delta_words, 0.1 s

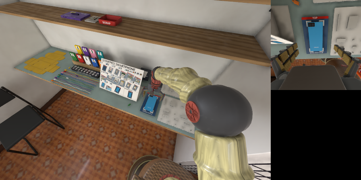R 139 696 453, -1 100 1, 92 1 -38, 132. Camera 1613, 0 79 61, 100 0 0

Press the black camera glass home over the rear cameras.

done
